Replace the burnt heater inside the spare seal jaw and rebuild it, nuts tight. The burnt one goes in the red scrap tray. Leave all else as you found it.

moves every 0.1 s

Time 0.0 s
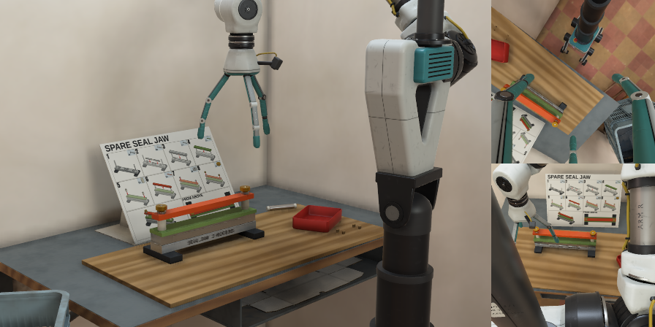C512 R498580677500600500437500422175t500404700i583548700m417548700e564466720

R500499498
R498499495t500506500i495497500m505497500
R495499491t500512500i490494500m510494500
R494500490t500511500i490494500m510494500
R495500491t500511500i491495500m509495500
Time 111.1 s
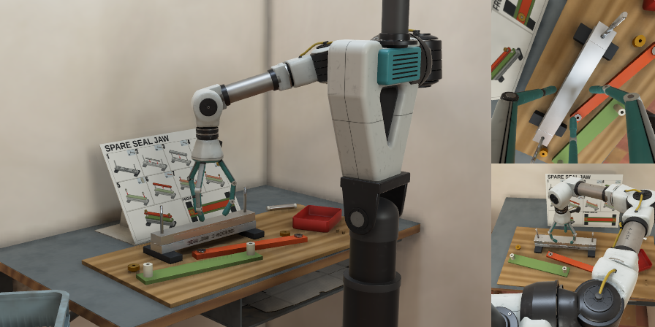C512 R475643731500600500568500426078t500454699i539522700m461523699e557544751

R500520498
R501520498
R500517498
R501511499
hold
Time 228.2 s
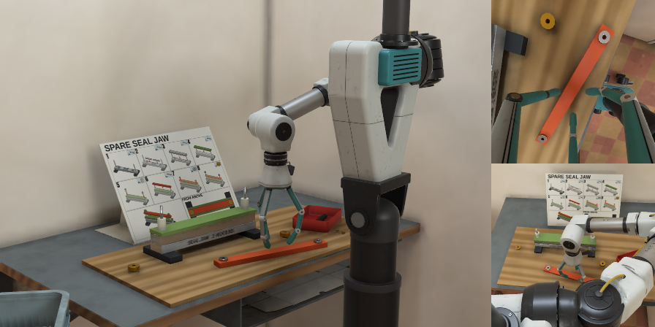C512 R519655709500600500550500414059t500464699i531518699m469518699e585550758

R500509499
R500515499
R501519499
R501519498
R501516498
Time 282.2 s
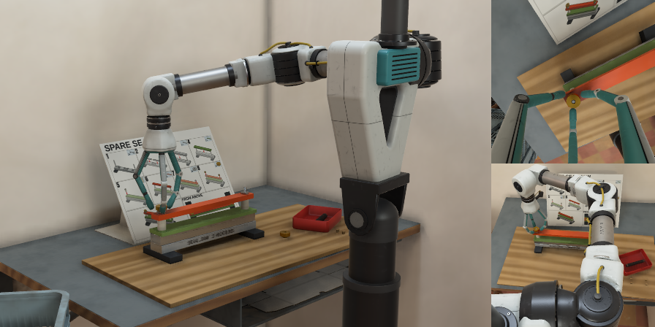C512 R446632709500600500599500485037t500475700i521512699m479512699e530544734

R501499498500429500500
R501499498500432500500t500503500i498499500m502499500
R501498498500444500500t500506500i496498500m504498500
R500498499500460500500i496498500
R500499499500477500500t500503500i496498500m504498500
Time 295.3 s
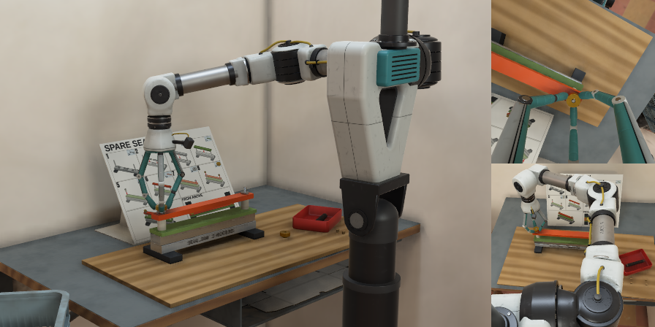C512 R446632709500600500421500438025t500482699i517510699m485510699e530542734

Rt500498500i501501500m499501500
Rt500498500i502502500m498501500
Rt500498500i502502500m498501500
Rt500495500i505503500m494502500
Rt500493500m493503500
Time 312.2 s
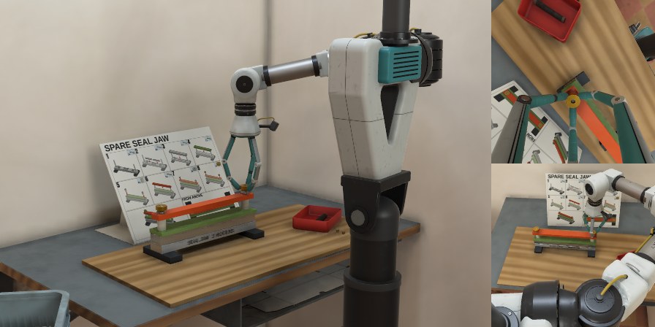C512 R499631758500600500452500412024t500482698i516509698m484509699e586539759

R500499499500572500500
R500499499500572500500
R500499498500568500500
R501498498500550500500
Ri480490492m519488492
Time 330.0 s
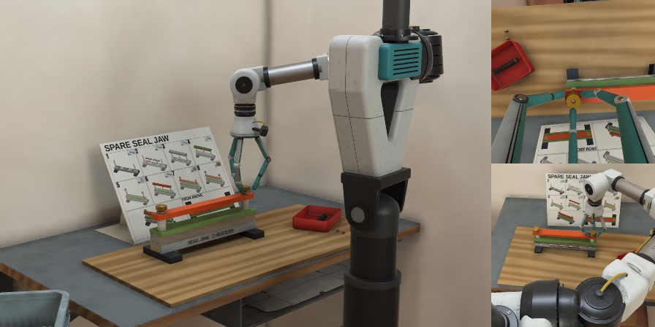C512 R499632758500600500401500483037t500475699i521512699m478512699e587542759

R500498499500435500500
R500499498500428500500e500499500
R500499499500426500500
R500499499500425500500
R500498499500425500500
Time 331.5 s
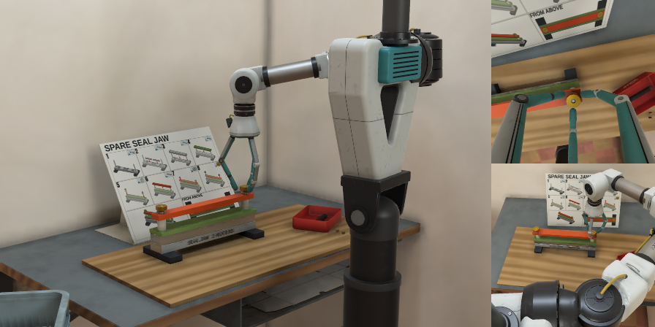C512 R499631758500600500599500513037t500475699i521512699m478512699e586540759

R501499498500425500500e503498500
R501499499500425500500
R500499499500425500500
R500499498500425500500
R500499498500425500500
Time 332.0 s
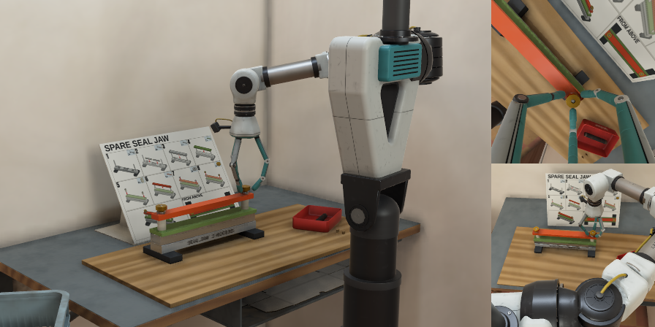C512 R499632758500600500540500592037t500475699i521512699m478512699e586540759

R500498498500425500500
R501498499500425500500e501499500
R501498499500425500500
R501499499500425500500
R500499499500425500500
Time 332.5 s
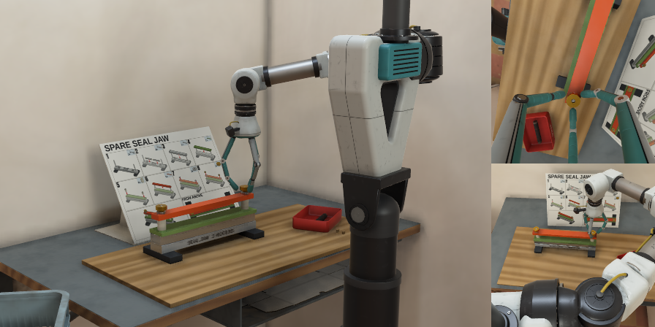C512 R499631758500600500442500581037t500475699i521512699m478512699e586539759

R500499499500427500500t500502500i498499500m502499500
R500498499500441500500t500504500i496498500m504498500
R500499498500458500500e499499500
R501499498500476500500t500504500i496498500m504498500
Ri497498499m503498499
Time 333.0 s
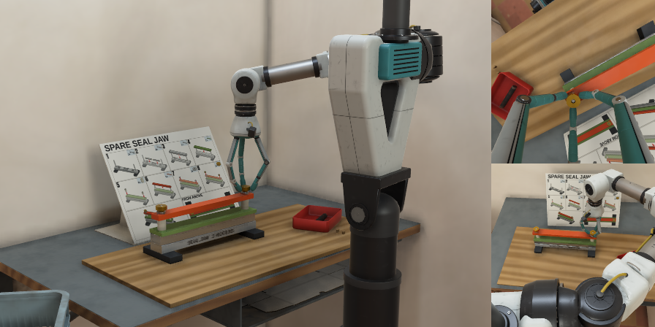C512 R499632758500600500404500529028t500480699i518510699m482510699e587539759

Rt500506498i491495497m509495497
Rt500511496i484491494m516491494
Rt500512496i483490494m517491494
Ri483489494m517491494
R500498498500512500500i483489493m518490493
R500498498500534500500t500511496
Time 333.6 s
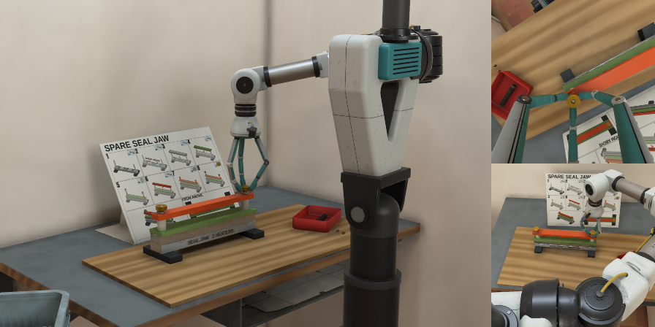C512 R499632758500600500405500530024t500482698i516509699m484509699e587539759

R500498498500556500500t500512496i482489493
R500498498500569500500i481490493m518489493
R500498498500573500500i480490493e499501500
R500498498500574500500
R500498498500575500500
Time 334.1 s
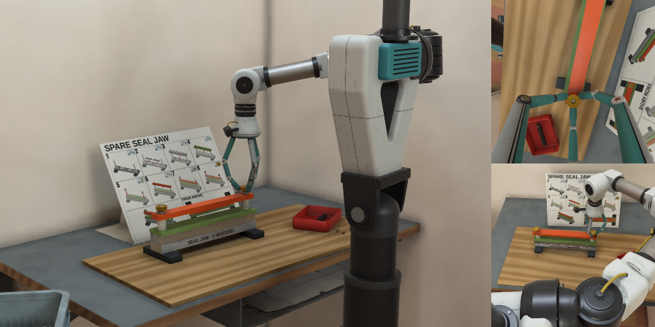C512 R499632758500600500467500594024t500482698i516509699m484509698e587540759

R500498498500575500500
R500498499500575500500
R500498499500575500500e499500500
R500498499500575500500
R500498499500576500500
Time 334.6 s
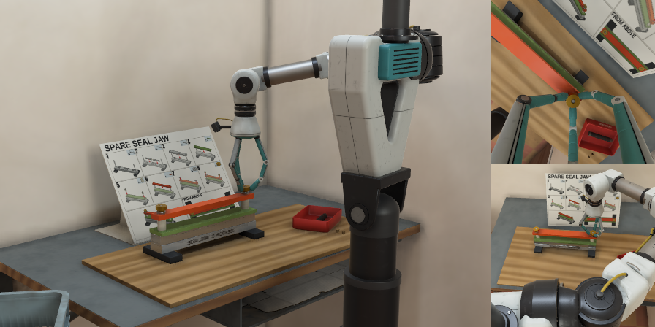C512 R499632758500600500564500577024t500482698i516509699m484509699e586540759

R500498499500576500500
R500498499500576500500
R500498499501575500500e499501500
R500498499501575500500
R500498499500575500500
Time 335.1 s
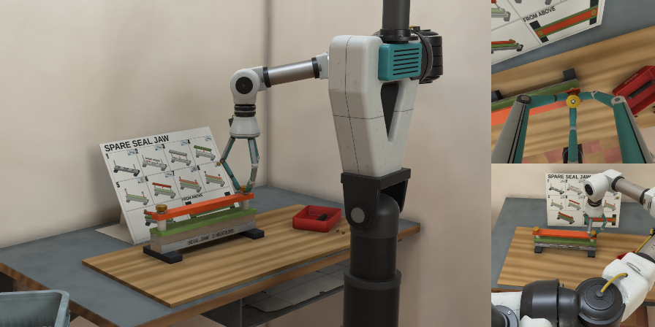C512 R499632758500600501599500484024t500482698i516509699m484509699e586540759

R500498499500575500500
R500498499500575500500e501500500
R500498499500575500500
R500498499500575500500
R500498499500575500500
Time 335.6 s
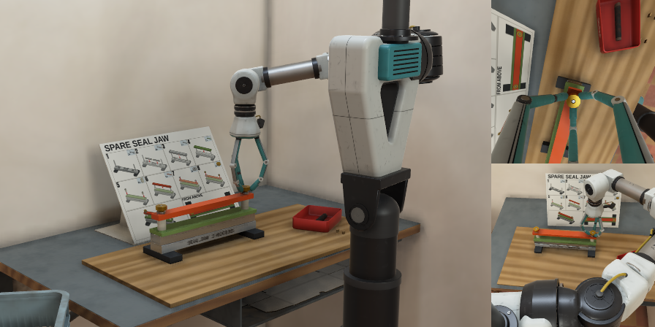C512 R499632758500600500537500407024t500482698i516509699m484509699e587541759

R501498499500575500500
R501498498500575500500e500501500
R501498498501576500500
R501498498501576500500
R500498498500575500500
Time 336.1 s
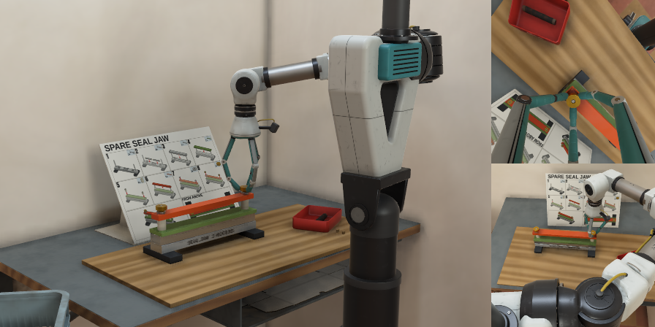C512 R499632758500600501439500421024t500482698i516509699m484509699e587541759

R500498498500575500500
R500498498500566500500t500506499i490495497m510494497e501501500
R500498498500551500500t500501500i499500500m500500501
R501498498500533500500t500499500i501501500m499501500
Rt500499500i501501500m499501500
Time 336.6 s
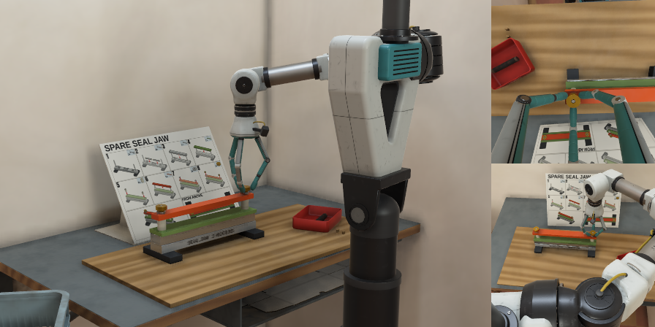C512 R499632758500600500402500481027t500481699i518510699m483510699e587542759

Rt500498499i501501499m498500499
Ri501501500m498500500
R500499499i501501500m499500500
Ri502501500m499501500
R500499499500496500500t500498501i502501500m498501500
R500499498500477500500t500497501
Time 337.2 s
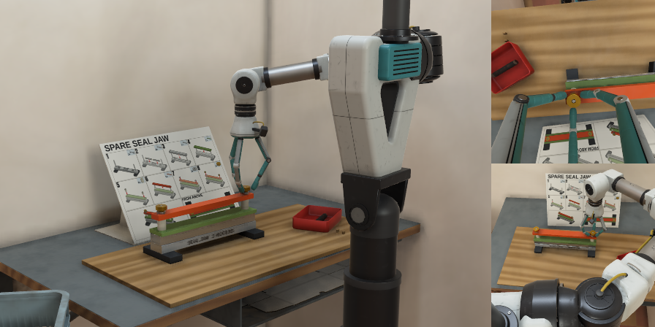C512 R500632758500600500401500485034t500477698i520512699m479512699e587542759

R500499498500455500500t500497501i501501500
R500498498501437500500
R500498499501429500500t500499501e499498500
R500498499500426500500
R500499499500425500500
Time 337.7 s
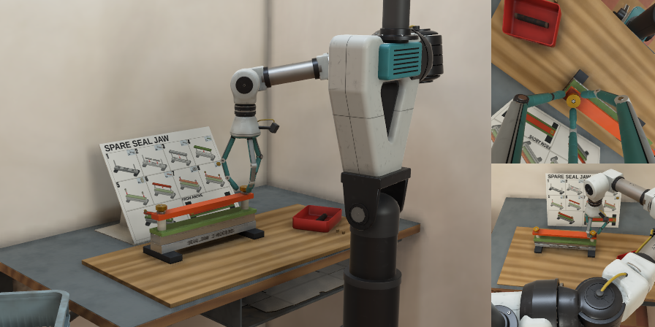C512 R499632758500600500447500415037t500475700i521513699m479512699e587541759

R500499498500425500500
R500499498500425500500
R500498498500425500500e499499500
R500499498500425500500
R500499498500425500500
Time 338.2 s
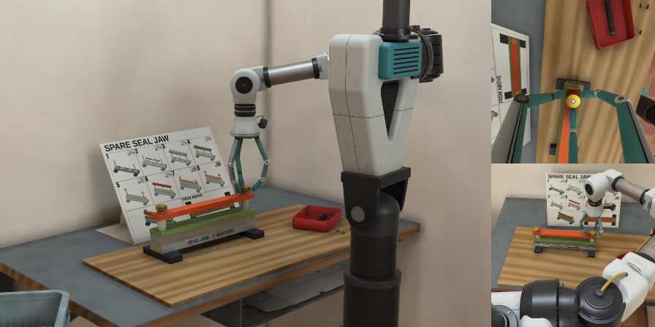C512 R499632758500600500545500411037t500475700i521513699m479512699e587541759

R500499498500425500500
R500499498500425500500e500499500
R500498498500425500500
R500498498500425500500
R500498498500425500500
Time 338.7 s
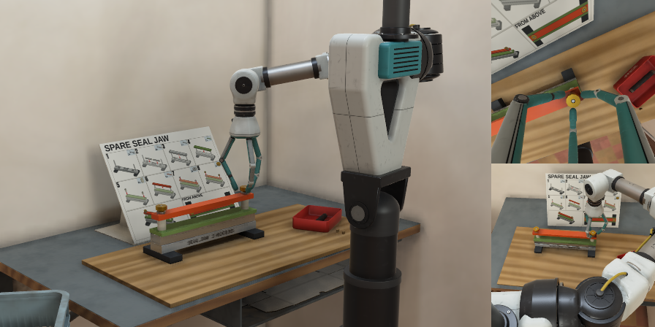C512 R499632758500600500600500493037t500475700i521513699m479512699e586540759

R500499499500425500500
R500499499500425500500e500498501
R500499498500425501500
R500498498500425501500
R501498498500425500500
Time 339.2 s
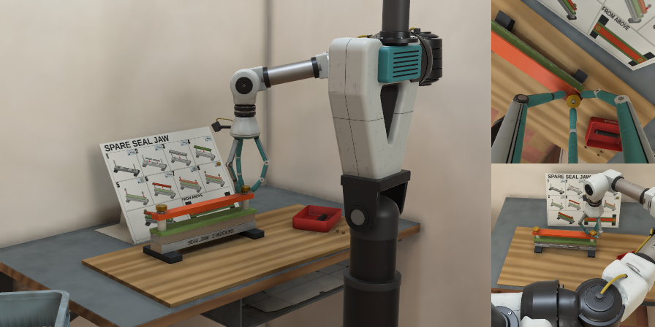C512 R499632758500600500566500575037t500475700i521513699m479512699e586540759

R501498499500425500500
R501499499500425500500e502498500
R500499499500425500500
R500498499500425500500
R500499498500425500500
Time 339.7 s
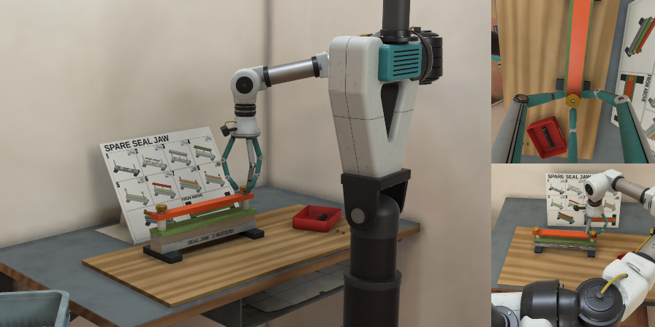C512 R499632758500600500459500591037t500475700i521513699m479512699e586539759

R500499498500425500500
R501499499500428500500t500503500i499499501m502499501
R501498499501441500500t500505500i497498501m503498501
R501498499501458500500t500505500i496497500m504498500
R500499498500476500500t500502499i497498499
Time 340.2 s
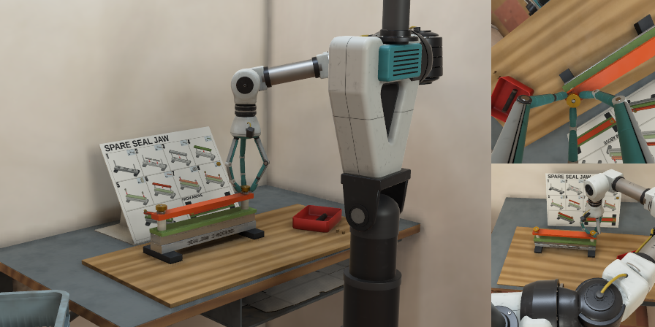C512 R500632758500600500406500535029t500480700i519511700m482510700e587540759

Rt500506498i492495497m509495497
Rt500510497i487493496m513493496
hold
hold
R500498498501523500500i488493496m513493496e499498500
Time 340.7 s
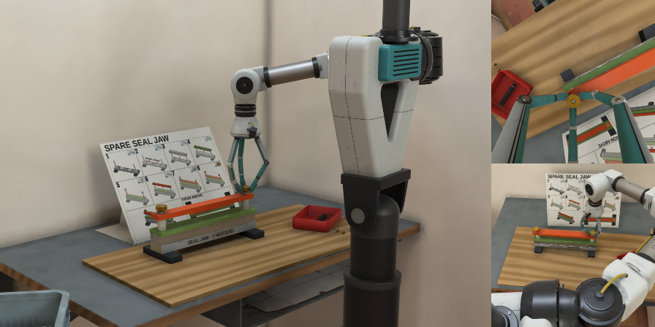C512 R499632758500600500403500526024t500482699i516510699m484509699e587540759

R500498498501545500500t500509498
R500498498500564500500i488493496
R500498498500571500500t500509497i487493495
R500499498500573500500m513492495e501500500
R500499498500574500500t500510497i486493495m513491495
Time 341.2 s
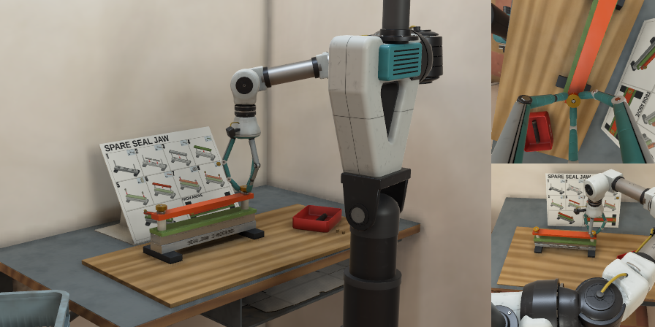C512 R499632758500600500457500590024t500482699i517509699m484510699e586540759

R500498498500574500500
R500498499500575500500
R500498499500575500500
R500498499501574500500
R500498499501574500500e500501500
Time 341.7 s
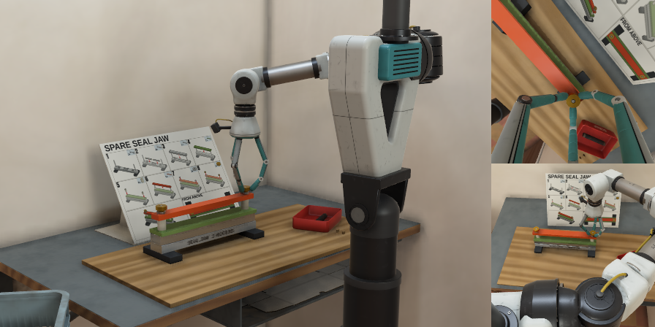C512 R499632758500600500554500584024t500482699i516509699m484509699e586540759

R500498499501574500500
R500498499500574500500
R500498499500574501500
R500498499500574500500e500501500
R500498499501575500500
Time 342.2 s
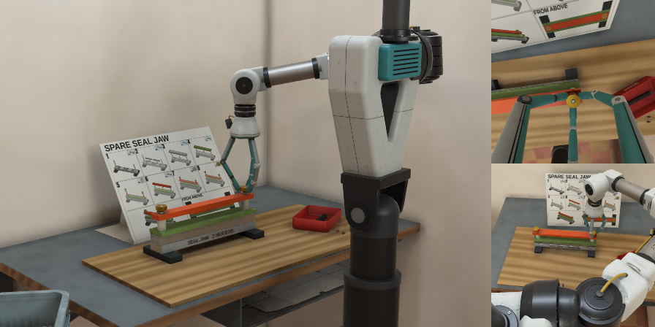C512 R499632758500600500600500498024t500482699i517509699m484509699e587541759

R500498499500575500500
R501498499501575500500
R501498499500574500500e501501500
R501498499500574500500i485496495m511489495
R501498499500574500500i483498495m510487495
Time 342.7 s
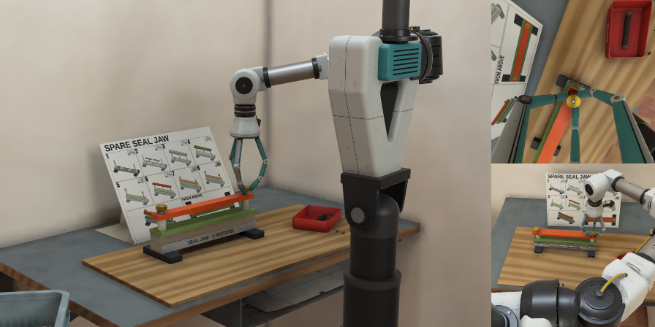C512 R499632758500600500551500414024t500482699i518504698m486514699e587541759

R500498498500575500500i483502496m508483495
R501498498500575500500t500509497i482505496m508482495e499501500
R500498498500575500500i483505496m507480495
R499499498500575500500
R499499499500575500500
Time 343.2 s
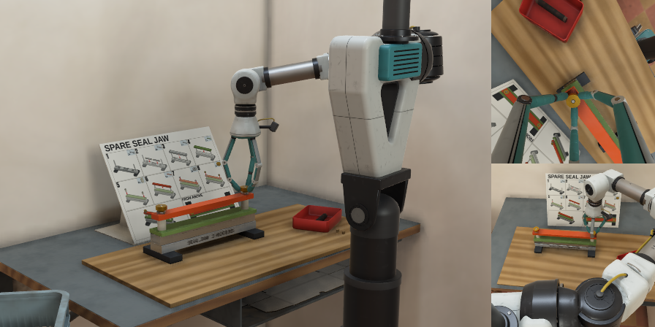C512 R500632758500600500463500407024t500482699i516509699m485512699e587541759

R500499499500575500500
R501499499500571500500i487495496e500501500
R501499498500552500500i485495496m511488495
R501499497500530500500i486491495m512497496
Ri486492495m514502497
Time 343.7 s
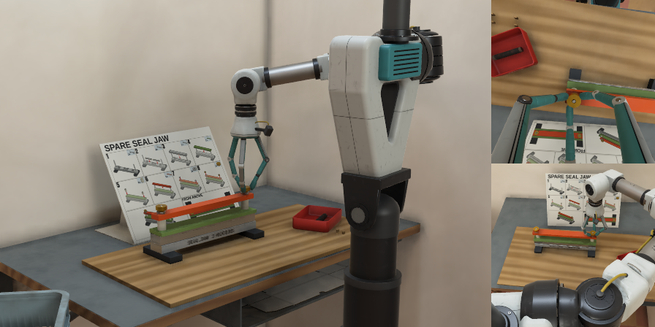C512 R500632758500600500406500467024t500483698i517511699m482503698e587541759

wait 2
Rm515500496
Rt500504499i492497498m507500498
Rt500499500i499500500m500499500
Ri501500500m499500500
Rt500498500i501501500m499501500
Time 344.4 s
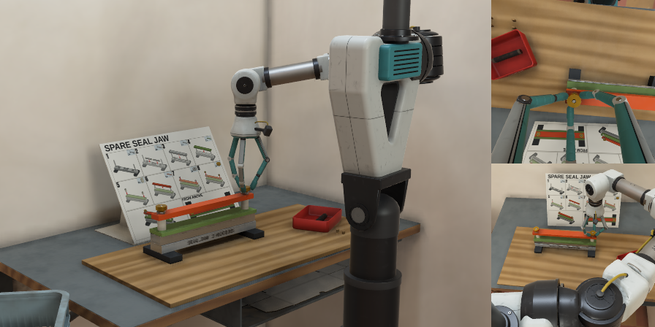C512 R500632758500600500405500469027t500482698i518511699m481504699e587541759

Rt500498500i502501500m499502500
Rt500498500i502502500m498502500
R500498498t500493500i505503500m494507500
Rt500493501i504502500m495507500
Rt500495501m497506500
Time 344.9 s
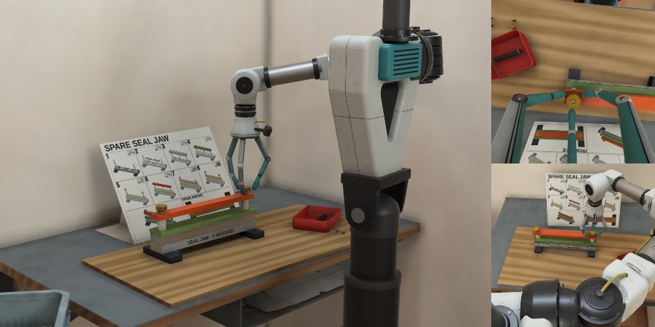C512 R499632758500600500405500469040t500474699i523514699m476511699e587541759

Rt500498501i501500500
R500496499
R500492499t500499500
R500483498t500494500i505503500m496504501
R500473498t500489500i510505500m491506501
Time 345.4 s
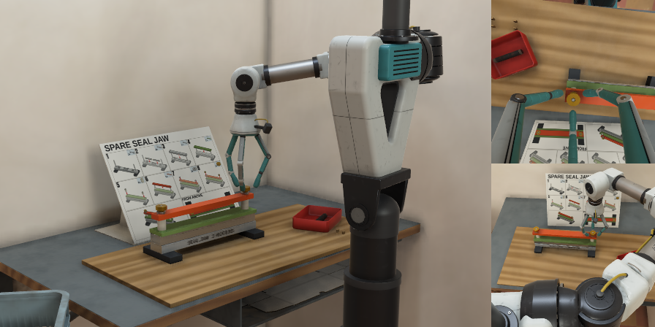C512 R499629758500600500405500469051t500468700i527516700m473516700e587541759

R502463495t500489500i510506500m490506500
R505455491t500493500
R508452483
R512453476
R513457471i501500500
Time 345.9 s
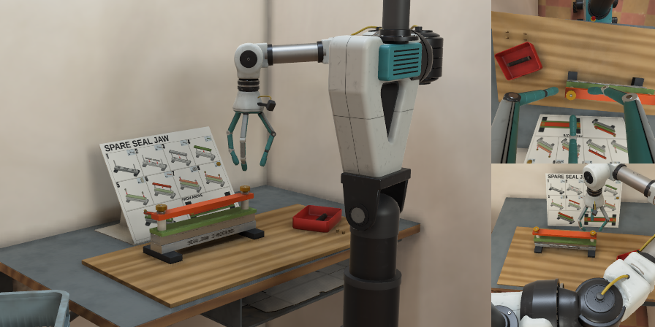C512 R502612753500600500405500469069t500459700i535521699m464520699e590535759

R514463471
R512470474
R509478479
R506485486
hold
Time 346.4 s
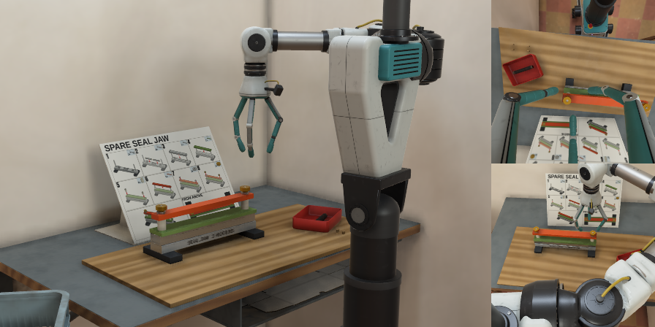C512 R506602745500600500405500469070t500459700i536521699m464520699e593531759

R502496496
hold
hold
hold
hold
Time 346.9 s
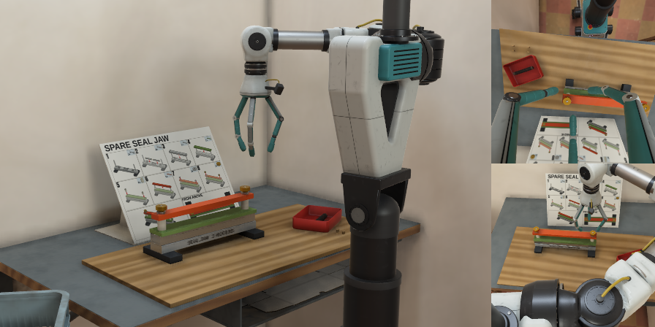C512 R506602744500600500405500469070t500459700i536521699m464520699e594531759

hold
hold
hold
hold
hold
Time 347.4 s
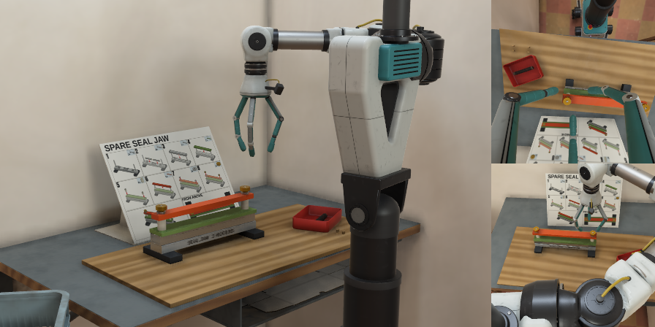C512 R506602744500600500405500469070t500459700i536521699m464520699e594531759

done
